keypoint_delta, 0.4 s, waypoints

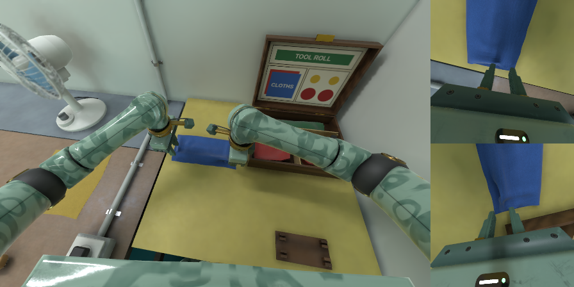R 63 501 297, -5 99 13, 13 -13 98, 30. L -149 504 341, 8 99 10, -15 11 -98, 30. Base. Head 3 54. Camera 1328, 0 81 58, 100 0 0

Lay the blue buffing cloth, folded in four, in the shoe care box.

R502493497493499505506499502 L503492517497500495510501492 B500500500 E501500
